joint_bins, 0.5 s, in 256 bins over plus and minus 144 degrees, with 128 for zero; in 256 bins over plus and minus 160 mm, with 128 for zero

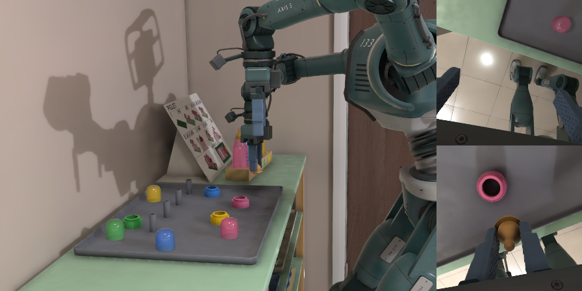R joints 83 36 -96 112 -100 82 -86, 398 -111 120, 1 0 -100, -29 -96 0, 25. L joints -31 123 39 121 116 -79 48, 367 273 294, 0 0 -100, 0 -100 0, 110. Torso joints 389. Base. Camera 309 1414 468, 12 -97 -19, -99 -12 -3

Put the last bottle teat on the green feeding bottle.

132 145 129 131 132 130 117 50 128 128 128 128 128 128 128 255 128 128 128 128
